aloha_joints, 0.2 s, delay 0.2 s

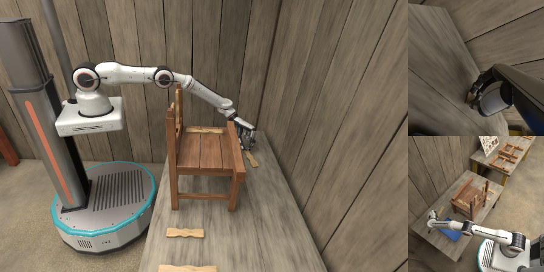R joints 2 86 37 -79 48 45, 880 -182 29, -12 -51 -85, 93 -36 8, 5, tips 20 51 176, 34 87 179, 9 67 177, -15 61 79, -32 60 72. Torso joints 426. Base. Camera 283 -1116 780, 27 80 -53, 95 -30 4
[0.031, 1.506, 0.654, -1.383, 0.834, 0.778, 0.04, 0.020, 0.051, 0.176, 0.034, 0.087, 0.179, 0.009, 0.067, 0.177, -0.015, 0.061, 0.079, -0.032, 0.060, 0.072, 0.426, 0.000, 0.000, 0.000]

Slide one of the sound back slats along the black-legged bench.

[-0.015, 1.492, 0.664, -1.346, 0.806, 0.784, 0.00, 0.024, 0.056, 0.175, 0.033, 0.081, 0.177, 0.009, 0.066, 0.176, -0.015, 0.060, 0.082, -0.030, 0.058, 0.075, 0.426, 0.000, 0.000, 0.000]
